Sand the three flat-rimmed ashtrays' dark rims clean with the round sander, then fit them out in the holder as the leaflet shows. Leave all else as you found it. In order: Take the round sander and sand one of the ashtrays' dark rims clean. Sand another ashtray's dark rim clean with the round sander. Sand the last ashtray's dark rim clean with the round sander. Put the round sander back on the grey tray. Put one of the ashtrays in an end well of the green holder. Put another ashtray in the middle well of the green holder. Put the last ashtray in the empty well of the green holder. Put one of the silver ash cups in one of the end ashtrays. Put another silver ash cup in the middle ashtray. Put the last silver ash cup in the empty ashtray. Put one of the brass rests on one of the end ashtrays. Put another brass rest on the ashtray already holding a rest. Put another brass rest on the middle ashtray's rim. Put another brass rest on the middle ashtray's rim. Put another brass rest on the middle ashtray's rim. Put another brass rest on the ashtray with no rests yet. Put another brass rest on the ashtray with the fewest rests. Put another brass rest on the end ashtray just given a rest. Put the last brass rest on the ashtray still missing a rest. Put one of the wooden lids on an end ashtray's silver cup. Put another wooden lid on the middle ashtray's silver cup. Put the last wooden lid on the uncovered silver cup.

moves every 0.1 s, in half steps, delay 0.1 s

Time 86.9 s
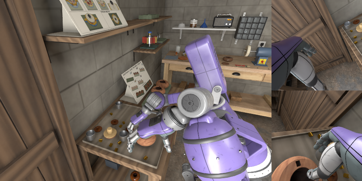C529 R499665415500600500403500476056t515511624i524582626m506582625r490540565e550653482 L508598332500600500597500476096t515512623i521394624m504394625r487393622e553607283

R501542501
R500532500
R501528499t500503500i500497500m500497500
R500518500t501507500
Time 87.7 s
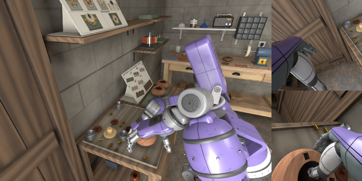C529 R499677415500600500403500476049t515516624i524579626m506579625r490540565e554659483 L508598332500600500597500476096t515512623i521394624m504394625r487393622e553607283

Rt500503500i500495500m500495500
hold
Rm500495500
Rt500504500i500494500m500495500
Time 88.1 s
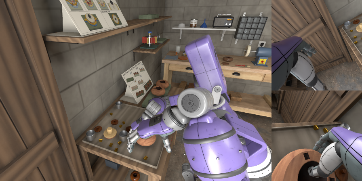C529 R499677415500600500403500476041t515519624i524574626m506574625r490540565e554659483 L508598332500600500597500476096t515512623i521394624m504394625r487393622e553607283

Rt500503500i500494500m500495500
Rt500503500i500494500m500495500
Rt500499500i500494500m500495500
Rt500507499i499495499m500497499
Rt502524494i498488496m499490496r500500498
Rt504539486i498483494m499484493r500500497
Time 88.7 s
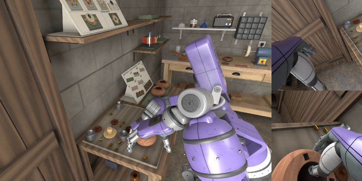C529 R499677415500600500403500476033t515520624i524568626m506568626r490540565e554658483 L507598332500600500597500476096t515512623i521394624m504394625r487393622e553607283

Rt505541483i498480493m499482492
Rt505542483i498479493m499481492r500500497
Rr500500497
hold
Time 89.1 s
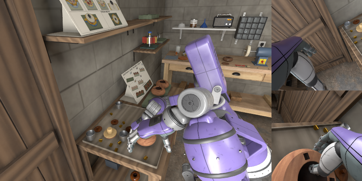C529 R499677415500600500403500476030t515523624i524567625m506568625r490540563e554659483 L508598332500600500597500476096t515512623i521394624m504394625r487393622e553607283

Rr500501497
R500490500
R499470501
R500460503i497478492m500481492r500501498
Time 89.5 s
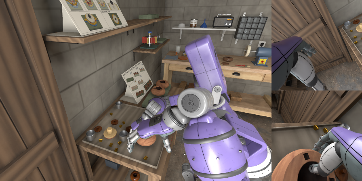C529 R499677415500600500403500476029t515523624i524567625m505568625r490541559e554658483 L508598332500600500597500476096t515512623i521394624m504394625r487393622e553607283

R503466506500502500500
R506474524500506500500
R514478555500512500500t505542482r500501499
R519480582500520497500
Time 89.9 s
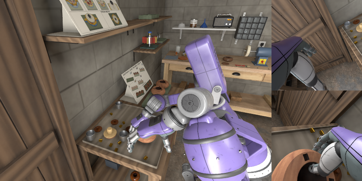C529 R500670417500600500403499478030t515523624i525567625m506567625r490542557e553656484 L507599332500600500597500476096t515512623i521394624m504394625r487393622e553607283

R526482598500524497500e545486562
R525482603500524497500e551484567
R527484605500524497500e557484564
R525488603502526496500e558484559
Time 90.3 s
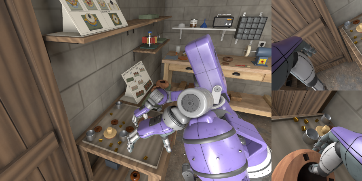C529 R504666437500600499400500493029t515523624i525567625m506567625r490543556e562654497 L507598332500600500597500476096t515512623i521394624m504394625r487393622e553607283

R525488603502526496500
R525488603500526497500
R527490605500524497500
R527492605500524497500
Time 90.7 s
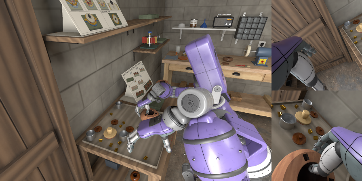C529 R510664459501600499401501512029t515523624i525567625m506567625r490543556e576650509 L507599332500600500597500476096t515512623i521394624m504394625r487393622e553607283

R525494606500526497500
R525496603500526497500
R527496605500526497500
R525498603500524497500e573454528
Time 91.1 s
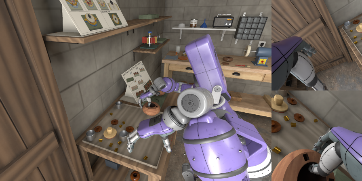C529 R515664481502600499405502530029t515523624i525567625m506567625r490543556e593645518 L507598332500600500597500476096t515512623i521394624m504394625r487393622e553607283

R525500606500526497500
R527500605500526497500
R528502604500526497500
R527504605500526497500
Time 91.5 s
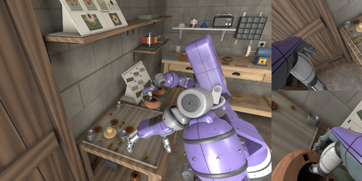C529 R521664503503600498412503547029t515523624i525567625m506567625r490543556e608635523 L507598332500600500597500476096t515512623i521394624m504394625r487393622e553607283

R526504608500526497500
R523506592500522497500
R517508568500516500500
R511508539500510500500
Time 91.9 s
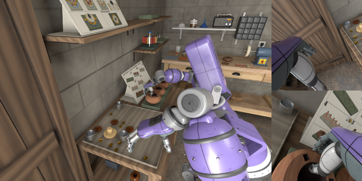C529 R526665522503600498421504561029t515523624i525567625m506567625r490543556e618625524 L508598332500600500597500476096t515512623i521394624m504394625r487393622e553607283

R505508517
R501506504
hold
hold
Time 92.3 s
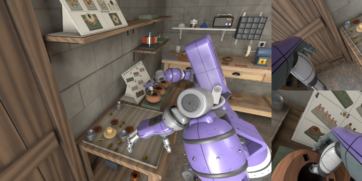C529 R527668530503600497424504565029t515523624i525567625m506567625r490543556e620622524 L507598332500600500597500476096t515512623i521394624m504394625r487393622e553607283

R501498499499500499500
hold
R500502500502502496500
R500508497509504492500t506542481i496478492m500482493
R499510496510504491500
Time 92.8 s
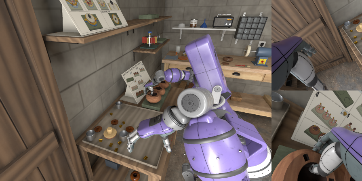C529 R528668530505600499425504566029t515523624i525567625m506567625r490543556e620623524 L508598332500600500597500476096t515512623i521394624m504394625r487393622e553607283

R500508497
R499504499
R496502496500500497500
R496502496497500500500
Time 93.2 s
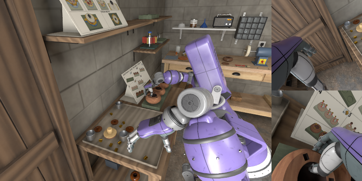C529 R527670529508600503426504567029t516523624i525567625m508568625r490543556e617628524 L508598332500600500597500476096t515512623i521394624m504394625r487393622e553607283

R501502499496500504500
R504504502493500507500
R505504503491500505500
R504506504
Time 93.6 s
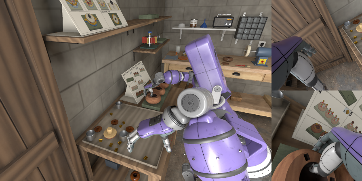C529 R527671529505600500426504567029t515524624i525567625m508568625r490543556e618626524 L508598332500600500597500476096t515512623i521394624m504394625r487393622e553607283

R501506501
hold
R503500500500500500500t507541482
hold
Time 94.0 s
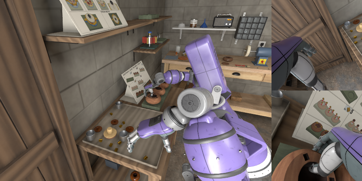C529 R528672530504600498426504567029t515523624i525567625m508568625r490543556e619625524 L508598332500600500597500476096t515512623i521394624m504394625r487393622e553607283

hold
hold
R500502500499500501500t503523494i497488497m499490497
Rt499500500i500499500m500499500
Rt500499500i500501500m500501500
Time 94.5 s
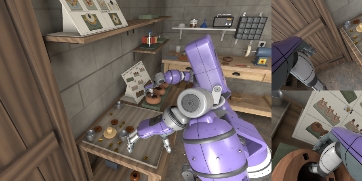C529 R528672530503600498426503567030t516523624i525567626m508568625r490543556e620623524 L508598332500600500597500476096t515512623i521394624m504394625r487393622e553607283

Rt500499500i501502500m500502500
Rt500499500i500502500m500502500
Ri500503500m500503500
Rt500494499i499507500m500508500r500499504
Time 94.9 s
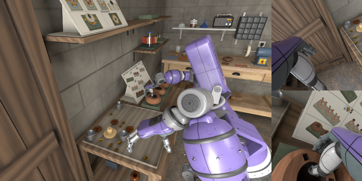C529 R528672530503600498426504567036t516520625i525570626m508570626r490543556e620623524 L508598332500600500597500476096t515512623i521394624m504394625r487393622e553607283

Rt500493500i499509500m499509500r500498506
Rt500495500m499506500r500497507
Rt499499500i499503500m499502500r500499505
Rr500499504
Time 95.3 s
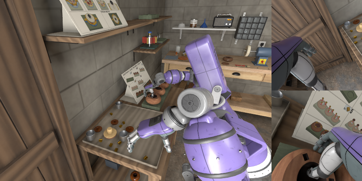C529 R528672530503600498426504567050t516514625i524578626m507579626r490540563e620623524 L508598332500600500597500476096t515512623i521394624m504394625r487393622e553607283

hold
Rt500501500
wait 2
R500478500
R499458499t500498500i500502500m499502500
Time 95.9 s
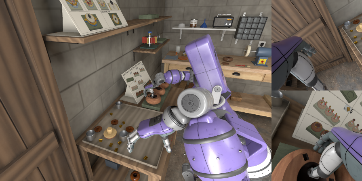C529 R528672530503600498426504567049t515515624i524578626m507579626r490540566e620623524 L508598332500600500597500476096t515512623i521394624m504394625r487393622e553607283

R497452497t500492500i500508500m499508500
R496462493t500488500i500512500m500512500
R483470478500504500500
R470480460501506499500
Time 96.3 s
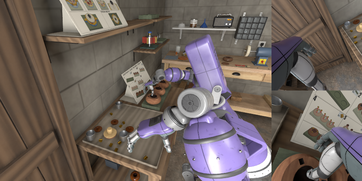C529 R527665529503600498426504567058t515511624i524583626m506583626r490540566e619624524 L508598332500600500597500476096t515512623i521394624m504394625r487393622e553607283

R449490443501508499500e410572489
R434492432500512500500
R423492432501512501500
R414494437501514501500
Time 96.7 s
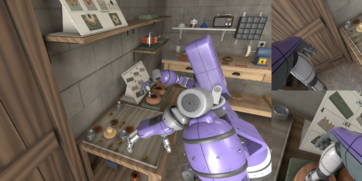C529 R520661520503600498429503571073t515503624i524590626m507591626r490540566e602637522 L508598332500600500597500476096t515512623i521394624m504394625r487393622e553607283

R409498449501514501500
R406502461501514501500
R399506474501514501500
R397510487501514501500
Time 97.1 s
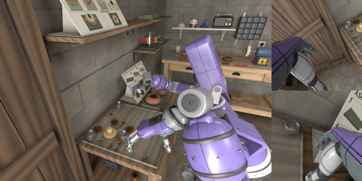C529 R499660507502600498438503578073t515503624i524591626m507591626r490540566e577644512 L508598332500600500597500476096t515512623i521394624m504394625r487393622e553607283

R397516501503512503500
R397520514503512503500
R404520524503512503500e433472449
R412520530503510503500e439466450
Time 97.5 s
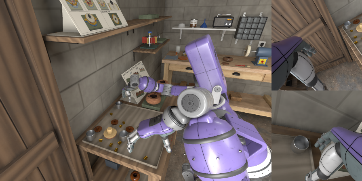C529 R480662506502600499445502583073t515503624i524591626m507591626r490540566e559642500 L507598332500600500597500476096t515512623i521394624m504394625r487393622e553607283

R430518530501508504500e450468456
R452514524500506503500
R476510516
R493506507
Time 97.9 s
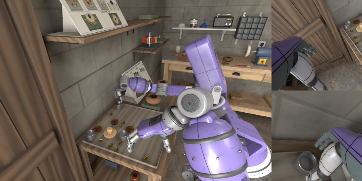C529 R462666511501600499451501587073t515503624i524591626m507591626r490540566e548635490 L507598332500600500597500476096t515512623i521394624m504394625r487393622e553607283

hold
R501502504501500501500
R500506503
R501524501
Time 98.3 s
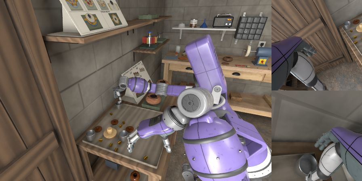C529 R461666512500600499451501587073t515503624i524591626m507591626r490540566e547634489 L508598332500600500597500476096t515512623i521394624m504394625r487393622e553607283

R501542501
R501544501
R501536501t500503500i500499500m500497500
R500524500t500504500i500501500m500499500
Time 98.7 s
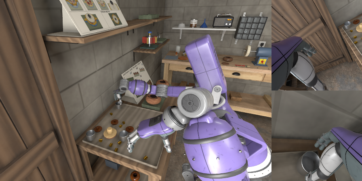C529 R462673513500600500451500587073t515503624i524591626m507591626r490540566e548638489 L508598332500600500597500476096t515512623i521394624m504394625r487393622e553607283

R500516500t500511500i500496500m500495499r500501499
Rt500501500i500497500m500499500r500500501
R500504500t500507500m500496500r500500499
Rt500496500m500501500r500500501
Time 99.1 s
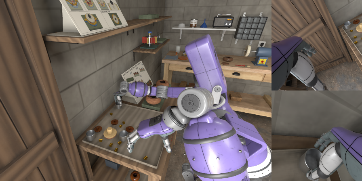C529 R462677513500600500451500587063t515510624i524588626m507587625r490540565e549640489 L508598332500600500597500476096t515512623i521394624m504394625r487393622e553607283

Rt500504500i500497500m500495500
Rt500504500m500495500
Rt500504500i500497500
Rt500504500i500496500m500495500
Rt500499500i500496500m499500500
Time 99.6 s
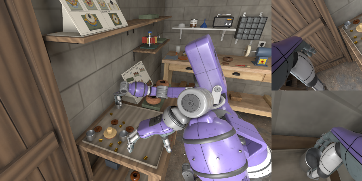C529 R462677513500600500451500587056t515512625i523584626m507582625r490540566e549640489 L508598332500600500597500476096t515512623i521394624m504394625r487393622e553607283

Ri500496500
Ri500501500m500499500
Rt501510499i500497499m500494499r500500499
Rt501519497i499493499m500490498r500500497
Rt501524496i499489499m500488497
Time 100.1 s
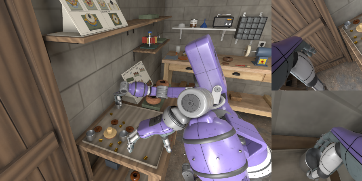C529 R462677513500600500451500587055t515512625i524582626m506581625r490540566e549640489 L508598332500600500597500476096t515512623i521394624m504394625r487393622e553607283

Ri499489499r500500497
Rt501523496i499487499m500487497r500500497
hold
Rr500500497
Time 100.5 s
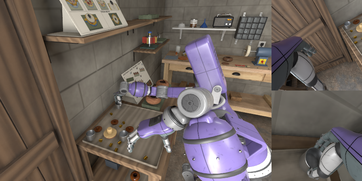C529 R462677513500600500451500587052t515514624i523581625m506581625r490540563e549640489 L508598332500600500597500476096t515512623i521394624m504394625r487393622e553607283

Rr500501497
R500492500
R501476499t501524496r500501497
R506468497
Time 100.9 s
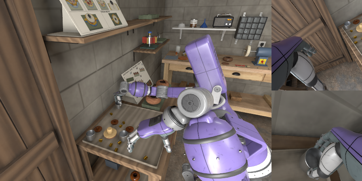C529 R462677513500600500451500587052t515514624i523581625m506580625r490541559e549640489 L508598332500600500597500476096t515512623i521394624m504394625r487393622e553607283

R514470495
R536476486r500501499
R570476473
R598472469e567530561
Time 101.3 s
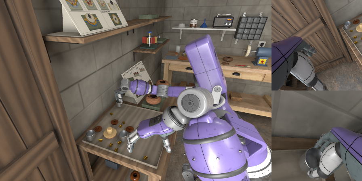C529 R465671511500600500451500587052t515514624i524581625m506580625r490542556e551640492 L507599332500600500597500476096t515512623i521394624m504394625r487393622e553607283

R608468471e570522558
R606468478e562512549
R604466485e563506546
R602462497e567488551
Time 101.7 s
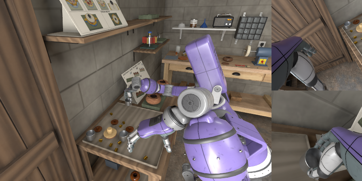C529 R486664505499600500451499587052t515514624i524581625m506580625r490543556e565645504 L508598332500600500597500476096t515512623i521394624m504394625r487393622e553607283

R599460508499500499500e575462557
R597460521e583440560
R590462532e589430555
R584470543e597434545
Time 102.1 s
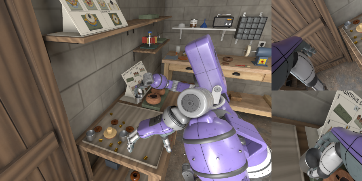C529 R504657506499600501451499587052t515514624i524581625m506580625r490543556e581639516 L507598332500600500597500476096t515512623i521394624m504394625r487393622e553607283

R580484557
R577496571
R573498582
R566498589
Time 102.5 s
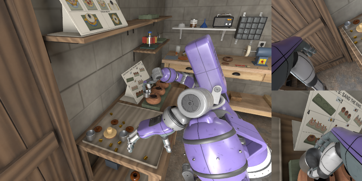C529 R524653518499600500451500587052t515514624i524581625m506580625r490543556e603627523 L508598332500600500597500476096t515512623i521394624m504394625r487393622e553607283

R560498594
R554498599
R549498601
R549498603
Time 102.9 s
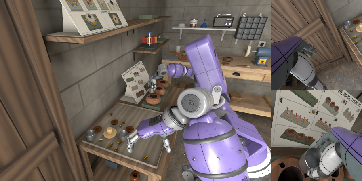C529 R537652537500600500451500587052t515514624i524581625m506580625r490543556e624616523 L508598332500600500597500476096t515512623i521394624m504394625r487393622e553607283

R547498600
R549500603
R549500601
R554498602
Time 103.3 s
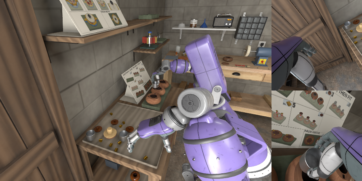C529 R546652556500600499451501587052t515514624i524581625m506580625r490543556e633609520 L508598332500600500597500476096t515512623i521394624m504394625r487393622e553607283

R555498598
R563500594
R567500585
R563500570
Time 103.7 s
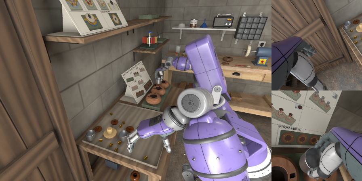C529 R559652580500600499451501587052t515514624i524581625m506580625r490543556e635607519 L508598332500600500597500476096t515512623i521394624m504394625r487393622e553607283

R546502545e507506499
R523506520
R511506509
R505506503
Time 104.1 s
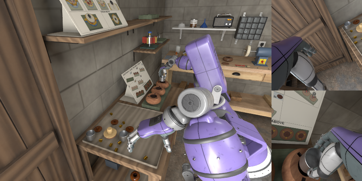C529 R569653590499600499451500587052t515514624i524581625m506580625r490543556e637607519 L508598332500600500597500476096t515512623i521394624m504394625r487393622e553607283

hold
hold
hold
R499508499
R500518497499500501500
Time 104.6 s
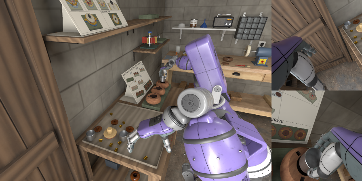C529 R569654591500600500451500587052t515514624i524581625m506580625r490543556e637607519 L508598332500600500597500476096t515512623i521394624m504394625r487393622e553607283

R500518497
R501514499499500501500
R500510500
R500506500
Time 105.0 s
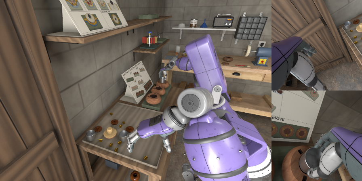C529 R569657590499600499451501587052t515514624i524581625m506580625r490543556e637607519 L508598332500600500597500476096t515512623i521394624m504394625r487393622e553607283

hold
R500500500
Rt503524496
hold
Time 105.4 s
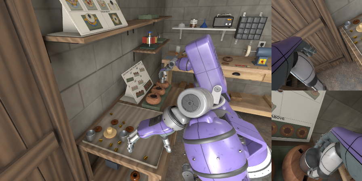C529 R569658590499600499451501587052t515514624i524581625m506580625r490543556e637607519 L508598332500600500597500476096t515512623i521394624m504394625r487393622e553607283

R500502500
R500512500
R500524500
R499524499
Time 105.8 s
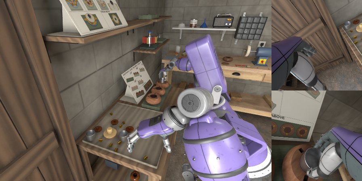C529 R570660590499600499451501587052t516514624i524581626m506580625r490543556e637608519 L508598332500600500597500476096t515512623i521394624m504394625r487393622e553607283

R499518499t500524496m500488498
R500514500
R500510500t500518497i500491499m500491498
Rt501506500i500497500m500497500
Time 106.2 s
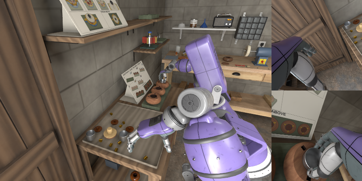C529 R569663590499600499451501587052t515514624i523581626m506580625r490543556e637608519 L508598332500600500597500476096t515512623i521394624m504394625r487393622e553607283

Rt501500500i500501500m500501500
Rt501499500i500502500m500501500
Rt501499500i500502500m500502500
Rt501498500i500503500m500503500
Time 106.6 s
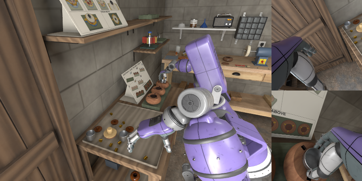C529 R569663590499600499451500587055t516512625i524582626m506581625r490543556e637608519 L508598332500600500597500476096t515512623i521394624m504394625r487393622e553607283

Rt500494500i500505500m500507500r500499502
Ri500504500m500508500r500499505
Rt499497500i500502500m500507500r500498506
Rm501505501r500498506
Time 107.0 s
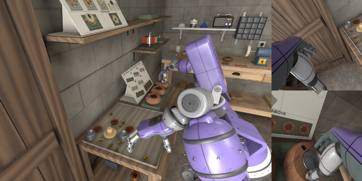C529 R569663590499600499451500587066t516506625i524587626m506587625r490542559e637608519 L508598332500600500597500476096t515512623i521394624m504394625r487393622e553607283

Rr500499505
hold
Rr500500502
hold
Rm500501500
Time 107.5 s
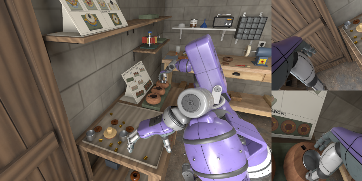C529 R570663590499600499451500587067t515506625i524587626m507589625r490540566e637608519 L508598332500600500597500476096t515512623i521394624m504394625r487393622e553607283

hold
R499492499
R497484497m499500500
R495482494m500498500
R491484484500498500500t500496500i500504500m500501500
R476490455500494500500
